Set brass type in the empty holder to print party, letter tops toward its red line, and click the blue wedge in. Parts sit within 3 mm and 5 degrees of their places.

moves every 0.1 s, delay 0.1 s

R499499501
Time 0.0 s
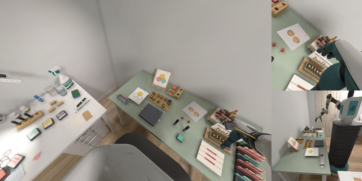C551 R603612275500600500560500580096t515488623i521606624m504606625r487607622l472604602e612511198 E537550

Rm500498500
Ri498500500m500481499r500489501l500498501
Ri496500500m500456485r500458494l502476507
Ri495500500m502444462r502436467l506446496
Rm502458456r503448447l507438468
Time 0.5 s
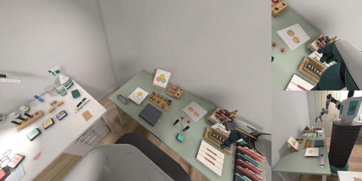C551 R603613275500600500560500580087t515488623i518605624m504574618r487579621l473590608e612512198 E537550

Ri498500500m502481468r502475456l504461454
Rl502488462
Rm500499493l500500484
Rt500501500i499499500m500500495r500501495l501501494
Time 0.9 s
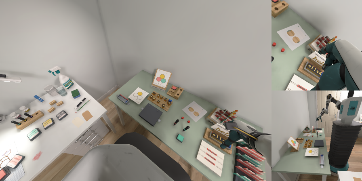C551 R603613275500600500560500580072t515488623i516605624m506543579r490539571l478539563e612512198 E537550

R499497501t500511501i499489501
R499496501t500514501
R499496501t500515501i500485501
Rt500513500i500487500
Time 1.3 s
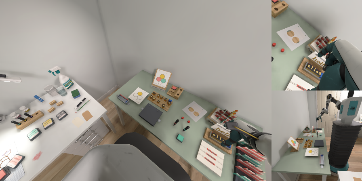C551 R603612275500600500560500580055t515499624i515595625m506544574r490540567l479539559e612511198 E537550

Rt499513500i500487500
Rt500513500i500488500
Rt500512500i500488500
Rt500510500i500495500
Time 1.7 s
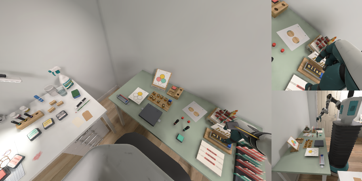C551 R603612275500600500560500580031t515515624i515579625m506544574r490540567l479539559e611511198 E537550

Rt500502500i500495500
Rt500502500i500496500
Ri500497500
Rt501516497i502484497m500500498r500500498l500500499
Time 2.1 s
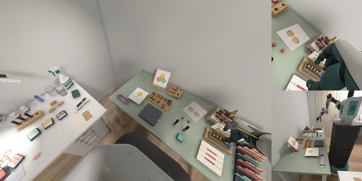C551 R603612275500600500560500580023t515520624i515572625m506543574r490540567l479539559e611511198 E537550

Rt501508498i501491498m500500499r500500499
R501498501t502520495i503481495m500500497r500500497l500500498
R505497501501500499500t500493502i499509502m500500502r500500501l500500501
R509495500501501498500t499490502r500500501
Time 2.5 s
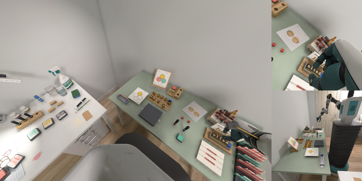C551 R604611275500600500560500580000t516535621i517557622m506543572r490540565l479540558e611511198 E537550

R513494498501502497500
R517493497502502496500
R520493495502502496500
R523493493501502496500
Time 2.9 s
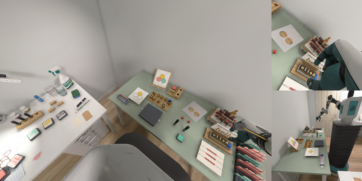C551 R610610274504600502562496578019t515523624i516571626m506543575r490540566l478540559e612515192 E537550

R524494492501503496500
R524495490501503496500
R525497488501503497500
R524500487500502497500
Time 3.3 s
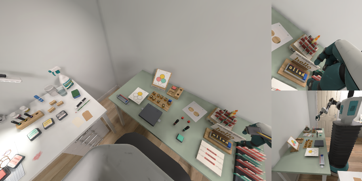C551 R620608270509600504565491576020t515522624i516571626m506543575r490540566l478540559e613525179 E537550

R522503486499502498500
R520505485499502499500
R516508486499502500500
R513510487498501501500
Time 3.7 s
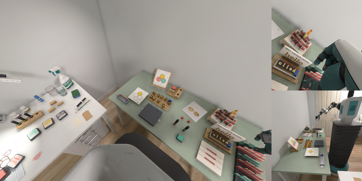C551 R629610264511599503566491574020t515522624i516571626m506543575r490540566l478540559e611541167 E537550

R510512489498499501500
R506514491498499502500
R503515493499498503500
R501515495499497503500
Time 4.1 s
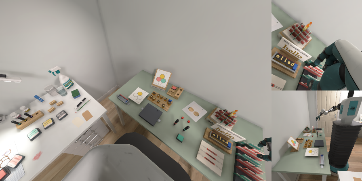C551 R633615259508600500566494575020t515522624i516571626m506543575r490540566l478540559e607559160 E537550

R498515498499497504500e486542497
R497514499499497503500e489530500
R495512502500497503500e489529502
R495511503500497503500e491524502
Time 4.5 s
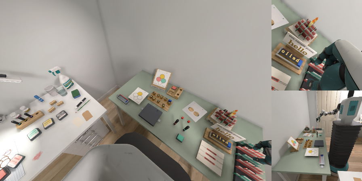C551 R633621258503600500563498578020t515522624i516571626m506543575r490540566l478540559e602576159 E537550

R495508503500497502500e493519503
R497505503500497501500e495512502
R498503502e497507501
Re499502500
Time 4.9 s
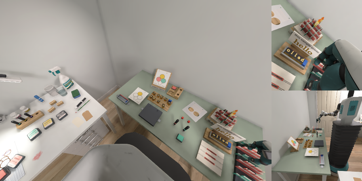C551 R631625258500600500560499580020t515522624i516571626m506543575r490540566l478540559e598586160 E537550

hold
R499499502
R499499502500500501500
hold
R499499502 B500501502
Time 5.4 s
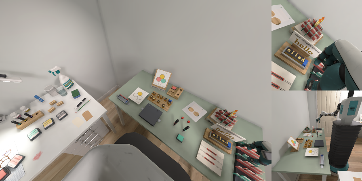C551 R631625258500600500560500580020t515522624i516571626m506543575r490540566l478540559e598586160 E537550

B499503510
B497506522
B495509535
B493513546
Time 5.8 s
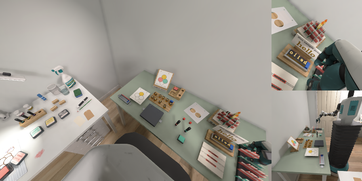C550 R631625258499600500560500580020t515522624i516571626m506543575r490540566l478540559e598586162 E537550

B491516556
B490518564
B489519571
B489520574
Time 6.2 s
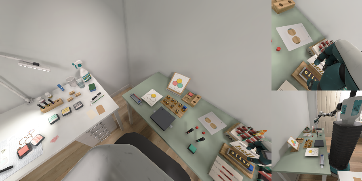C551 R631625258500600500560500580020t515522624i516571626m506543575r490540566l478540559e599586163 E537550

B488520575
B489520573
B489519571
B490518565
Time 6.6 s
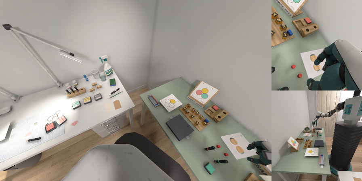C551 R631625258500600500560500580020t515522624i516571626m506543575r490540566l478540559e598585160 E537550

B491516558
B493513548
B495510536
B497506523
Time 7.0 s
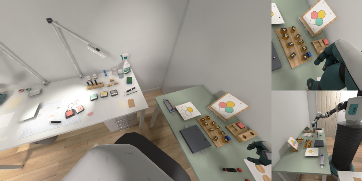C551 R631625258500600500560500580020t515522624i516571626m506543575r490540566l478540559e599585159 E537550

B498503511
hold
hold
hold
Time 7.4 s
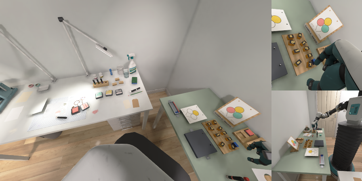C551 R631625258500600500560500580020t515522624i516571626m506543575r490540566l478540559e598585160 E537550

hold
hold
R499499502 E490499
E468498
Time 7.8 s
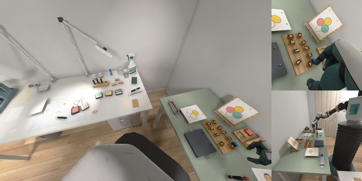C551 R631625258500600500560500580020t515522624i516571626m506543575r490540566l478540559e598585160 E537550

E438495
E407493
E379491
E359490
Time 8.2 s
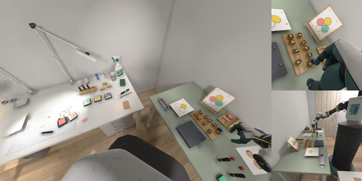C550 R622626285500600500541500591020t515522624i516571626m506543575r490540566l478540559e611585182 E524549

E345489
E340488
E345488
E358489
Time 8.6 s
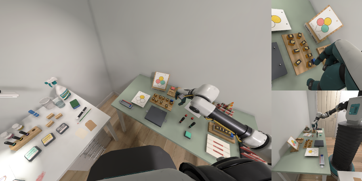C547 R553627351499600500469500595020t515522624i516571626m506543575r490540566l478540559e614586267 E483546

E378491
E406493
E440496
hold
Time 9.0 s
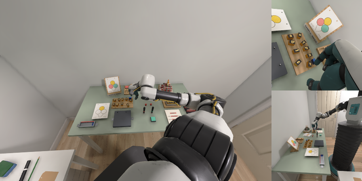C545 R485628360500600500426500568020t515522624i516571626m506543575r490540566l478540559e580587317 E453544

hold
hold
hold
hold
